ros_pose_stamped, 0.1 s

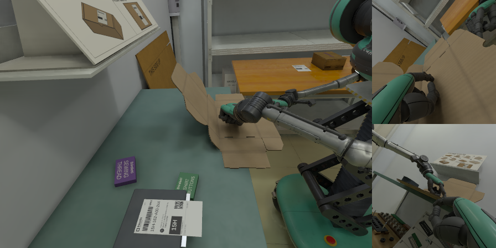R 346 -95 730, 49 62 -61, 52 35 78, 0, tips 33 78 94, 29 110 121, 5 40 64, -10 37 58, -22 37 54. L 525 43 794, 24 -22 -95, -10 96 -25, 0, tips 33 -78 95, 29 -114 120, 5 -40 64, -10 -37 59, -22 -38 55. Base. Camera 604 647 1201, 11 -84 -54, -99 -9 -7
right_pose: {position: {x: 0.3462, y: -0.0950, z: 0.7297}, orientation: {x: 0.373, y: 0.816, z: 0.430, w: 0.104}}
right_gripper: {position: 0.0000}
right_thumb: {thumb_x: 0.0332, thumb_y: 0.0781, thumb_z: 0.0944}
right_index: {index_x: 0.0287, index_y: 0.1097, index_z: 0.1215}
right_middle: {middle_x: 0.0054, middle_y: 0.0403, middle_z: 0.0640}
right_ring: {ring_x: -0.0100, ring_y: 0.0372, ring_z: 0.0585}
right_little: {little_x: -0.0223, little_y: 0.0375, little_z: 0.0543}
left_pose: {position: {x: 0.5252, y: 0.0428, z: 0.7942}, orientation: {x: -0.066, y: 0.984, z: -0.120, w: 0.113}}
left_gripper: {position: 0.0000}
left_thumb: {thumb_x: 0.0328, thumb_y: -0.0780, thumb_z: 0.0949}
left_index: {index_x: 0.0292, index_y: -0.1138, index_z: 0.1199}
left_middle: {middle_x: 0.0054, middle_y: -0.0400, middle_z: 0.0638}
left_ring: {ring_x: -0.0096, ring_y: -0.0374, ring_z: 0.0587}
left_little: {little_x: -0.0218, little_y: -0.0377, little_z: 0.0549}
base: {forward: 0.0000, left: 0.0000, turn_left: 0.000}

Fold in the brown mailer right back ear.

right_pose: {position: {x: 0.3567, y: -0.0820, z: 0.7399}, orientation: {x: 0.382, y: 0.808, z: 0.434, w: 0.112}}
right_thumb: {thumb_x: 0.0327, thumb_y: 0.0777, thumb_z: 0.0940}
right_index: {index_x: 0.0285, index_y: 0.1092, index_z: 0.1212}
right_middle: {middle_x: 0.0054, middle_y: 0.0407, middle_z: 0.0648}
right_ring: {ring_x: -0.0101, ring_y: 0.0374, ring_z: 0.0584}
right_little: {little_x: -0.0216, little_y: 0.0368, little_z: 0.0549}
left_pose: {position: {x: 0.5238, y: 0.0447, z: 0.7755}, orientation: {x: -0.061, y: 0.989, z: -0.084, w: 0.109}}
left_thumb: {thumb_x: 0.0328, thumb_y: -0.0776, thumb_z: 0.0954}
left_index: {index_x: 0.0302, index_y: -0.0891, index_z: 0.1268}
left_middle: {middle_x: 0.0054, middle_y: -0.0400, middle_z: 0.0637}
left_ring: {ring_x: -0.0096, ring_y: -0.0374, ring_z: 0.0591}
left_little: {little_x: -0.0218, little_y: -0.0380, little_z: 0.0547}
base: {forward: 0.0000, left: -0.0001, turn_left: 0.000}
